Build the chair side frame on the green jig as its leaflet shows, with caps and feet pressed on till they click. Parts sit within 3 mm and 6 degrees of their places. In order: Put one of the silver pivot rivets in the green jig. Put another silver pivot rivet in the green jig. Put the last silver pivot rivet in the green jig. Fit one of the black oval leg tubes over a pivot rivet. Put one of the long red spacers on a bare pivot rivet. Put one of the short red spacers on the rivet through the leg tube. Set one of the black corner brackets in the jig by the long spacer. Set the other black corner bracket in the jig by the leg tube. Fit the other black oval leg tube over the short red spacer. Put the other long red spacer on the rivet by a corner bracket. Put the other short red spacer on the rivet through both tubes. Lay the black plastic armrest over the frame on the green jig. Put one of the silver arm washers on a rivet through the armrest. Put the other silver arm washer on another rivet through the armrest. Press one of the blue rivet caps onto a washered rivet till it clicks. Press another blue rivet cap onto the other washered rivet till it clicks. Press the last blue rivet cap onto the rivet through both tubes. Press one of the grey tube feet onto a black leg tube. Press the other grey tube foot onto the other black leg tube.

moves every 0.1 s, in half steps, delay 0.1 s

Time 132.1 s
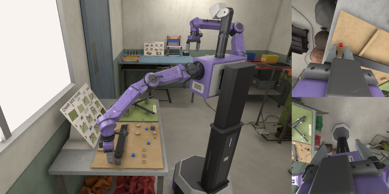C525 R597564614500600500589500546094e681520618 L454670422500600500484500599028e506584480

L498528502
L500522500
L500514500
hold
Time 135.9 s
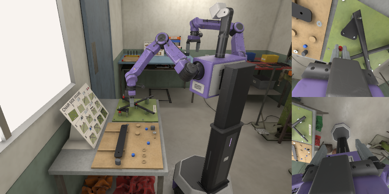C525 R597564614500600500589500546094e681520618 L476650543500600499484501599013e534537566

L526494636e561510545
L524496618e552512535
L520500596e538512527
L515502571e525512519
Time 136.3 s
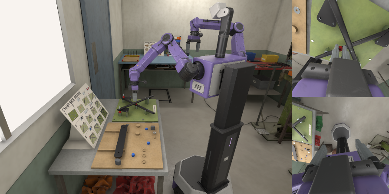C525 R597564615500600500589500546094e681520618 L480649563500600499484501599013e543539573

L509504549e514510514
L504506530
hold
L501504506
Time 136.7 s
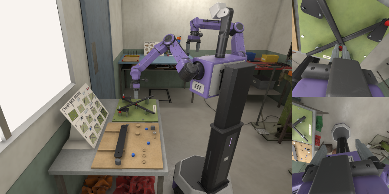C525 R597564615500600500589500546094e681520618 L481650571500600500484500599013e545540575

hold
hold
L500500500
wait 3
L500502500
L500506500
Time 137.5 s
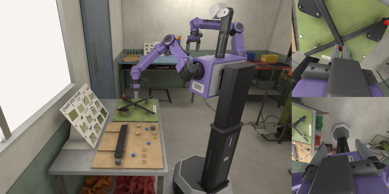C525 R597564615500600500589500546094e681520618 L481650572500600500484500599013e545540575

L502510498
L502512498
L502514498
L500514500
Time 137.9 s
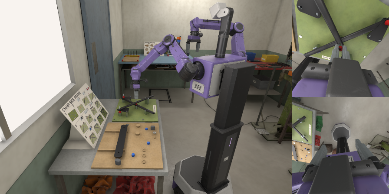C525 R597564615500600500589500546094e681520618 L482652572500600500484500599013e544541575

L500514500
L500514500
L500514500
L500514500
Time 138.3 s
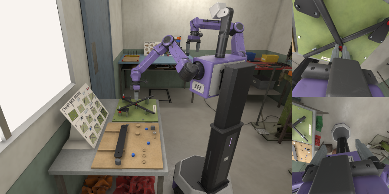C525 R597564615500600500589500546094e681520618 L482654572500600500484500599013e543542575

L500514500
L500514500
L500512500
L500512500
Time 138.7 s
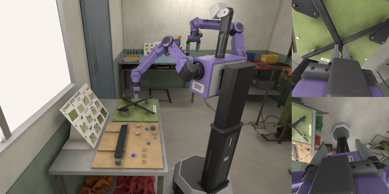C525 R597564614500600500589500546094e681520618 L482656572500600500484500599013e542543575

L500512500
L500510500
L500508500
hold
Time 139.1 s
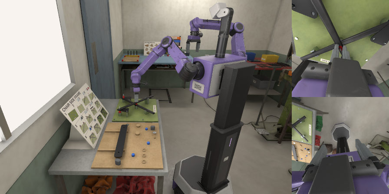C525 R597564614500600500589500546094e681520618 L482658572500600500484500599013e541544576

hold
hold
L500500500
hold
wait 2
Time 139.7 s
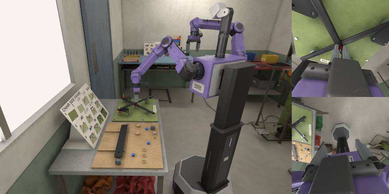C525 R597564614500600500589500546094e681520618 L482658572500600500484500599013e541544576

L500500500500500500514
hold
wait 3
L500488500
L500474498
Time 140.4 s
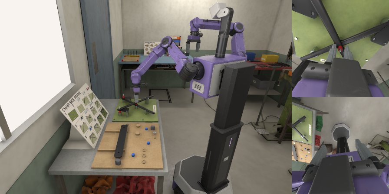C525 R597564614500600500589500546094e681520618 L482658572500600500484500599027e541544576

L497456480500490500500
L494444456500476500528
L487454423500462500500
L481472398500454500500e476480473
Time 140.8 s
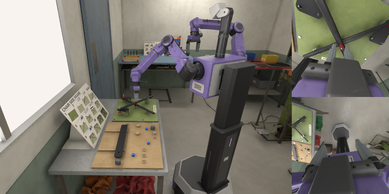C525 R597564615500600500589500546094e681520618 L481652568500600500477500597054e542539573

L478498378500450500500e455494470
L477512372500448500500e443502468
L477520370500448500500e434508463
L477524370500448500500e429512460
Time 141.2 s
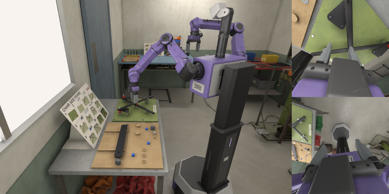C525 R597564614500600500589500546094e681520618 L477651550500600500452500588055e534538568

L477524370500448500500
L477524370500448500500
L477524370498448500500
L477524370498448500500
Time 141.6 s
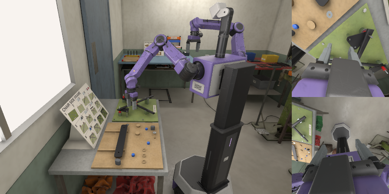C525 R597564615500600500589500546094e681520618 L474654529500600501429500571055e523540560

L477524370498448500500e433532441
L479524370500448500500e434536437
L477524370500448500500
L477524370500448500500
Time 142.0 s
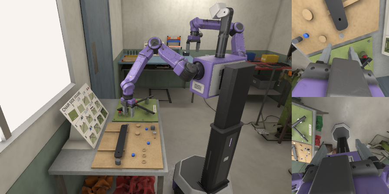C525 R597564614500600500589500546094e681520618 L470658509500600500412500548055e512546550

L477526370498448500500
L479526372498448500500
L481526386498452502500
L483522401498460502500
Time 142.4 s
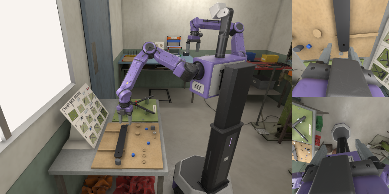C525 R597564614500600500589500546094e681520618 L466662489501600500402501521055e503552537

L487520425500470502500e475534451
L490516447500478500500
L495514468500486500500
L496510484
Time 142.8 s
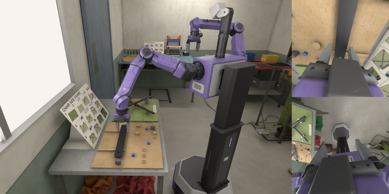C525 R597564614500600500589500546094e681520618 L464666477500600501400500504055e500557530

L499506494498496502500
L500502498
hold
L500500500500500500500
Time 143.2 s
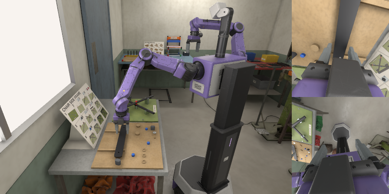C525 R597564614500600500589500546094e681520618 L464667475500600500400500501055e499558529

hold
hold
hold
L500508502
L499516504
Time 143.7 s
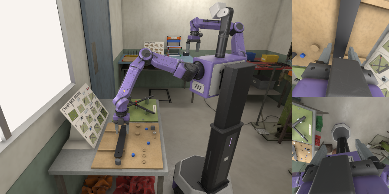C525 R597564614500600500589500546094e681520618 L464667475500600500400500501055e499558529

L499524506
L499526506
L501522504
L500514500
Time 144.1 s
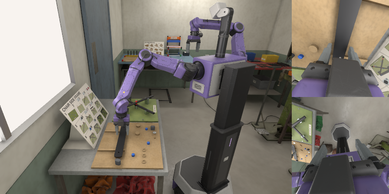C525 R597564614500600500589500546094e681520618 L464670476500600500400500501055e499560528

L500508500
hold
hold
L500500500500500500460
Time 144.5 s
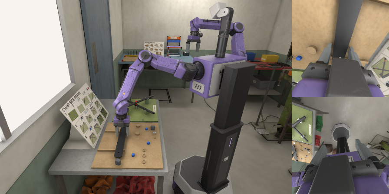C525 R597564614500600500589500546094e681520618 L464672476500600500400500501055e498560528

L500500500500500500460
L502500500500500500460
hold
L502496500
L500484500
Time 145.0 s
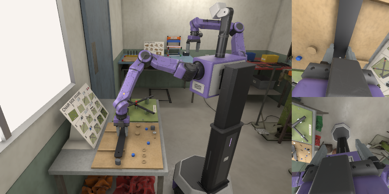C525 R597564614500600500589500546094e681520618 L464672476500600500400500501041e498560528

L498466502
L498434514
L497410531
L495400563e539442569
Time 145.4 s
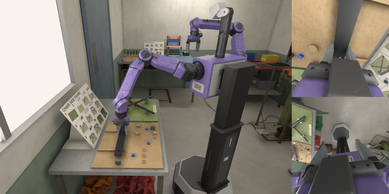C525 R597564614500600500589500546094e681520618 L463666477500600500400500501041e500555531

L492410594e547448584
L488434623e550460592
L484458640e550472590
L482478650e549482584
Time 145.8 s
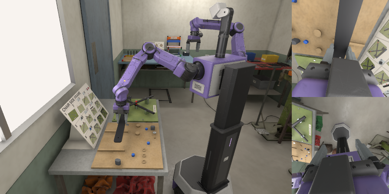C525 R597564614500600500589500546094e681520618 L462653491500600500400500501041e508548545

L484490652e548492578
L484494652e547498574
L484494652e547502568
L482494652e546504562
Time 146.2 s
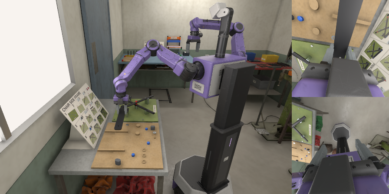C525 R597564614500600500589500546094e681520618 L459651515500600500400500501041e515547557

L485496654e543510558
L484496652e540514553
L484496652e538518549
L484494652e533520542
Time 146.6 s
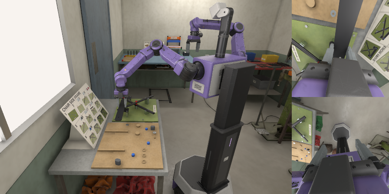C525 R597564614500600500589500546094e681520618 L456650539500600500400500501041e522549566

L484494652e528524538
L484496650e523526533
L485498644e514532528
L486500625e509532523
